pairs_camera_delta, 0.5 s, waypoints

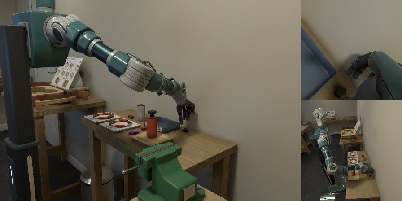R 174 102 1256, 8 96 27, 49 -28 83, 42, tips 15 18 124, 24 75 125, 7 75 126, -10 41 65, -22 39 60. Camera 432, 1 -98 -22

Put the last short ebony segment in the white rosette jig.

position x=+10 y=+20 z=-8 rotation rx=-2.4 ry=+0.0 rz=+5.1 grip=+1 thumb thumb_x=+0 thumb_y=+0 thumb_z=+0 index index_x=+0 index_y=+0 index_z=+0 middle middle_x=+0 middle_y=+0 middle_z=+0 ring ring_x=+0 ring_y=+0 ring_z=+0 little little_x=+0 little_y=+0 little_z=-1
